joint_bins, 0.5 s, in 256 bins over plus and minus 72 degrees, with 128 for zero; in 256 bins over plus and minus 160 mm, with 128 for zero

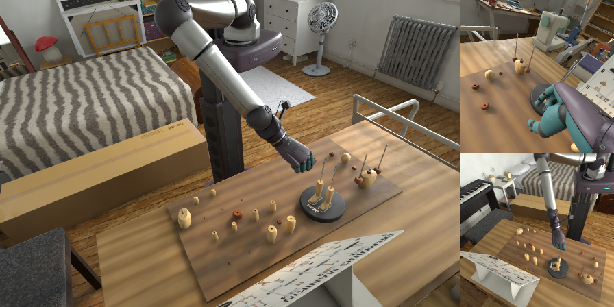R joints 78 80 42 102 -11 4 -54, 461 -185 102, -1 31 -95, 100 4 0, 19, tips 15 23 124, 15 70 125, 7 44 73, -10 40 65, -21 39 60. Torso joints 881. Base. Camera 763 -793 721, -55 53 -64, 74 67 -8

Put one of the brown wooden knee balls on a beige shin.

112 137 121 147 137 80 135 49 128 128 128 128 128 128 128 127 128 128 128 129 128 128 128 128 128 128 128
